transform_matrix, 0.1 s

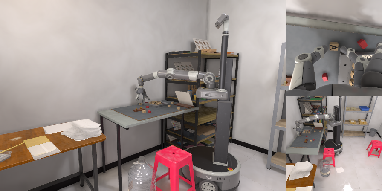R 849 -64 61, 9 -12 -99, -45 -89 6, 39, tips 0 -32 176, 30 124 157, 0 30 178, -30 122 159. Base. Camera 27 1887 491, 37 -91 -17, -93 -37 -1
matrix: 0.888 -0.450 0.092 0.849 -0.439 -0.891 -0.116 -0.064 0.134 0.063 -0.989 0.061; gripper: 0.039; thumb: 0.000 -0.032 0.176; index: 0.030 0.124 0.157; middle: 0.000 0.030 0.178; ring: -0.030 0.122 0.159
base: 0.000 0.000 0.000

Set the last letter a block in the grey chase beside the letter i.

matrix: 0.887 -0.451 0.101 0.849 -0.439 -0.891 -0.119 -0.063 0.144 0.061 -0.988 0.047; gripper: 0.040; thumb: 0.000 -0.033 0.176; index: 0.030 0.125 0.157; middle: 0.000 0.031 0.178; ring: -0.030 0.126 0.155
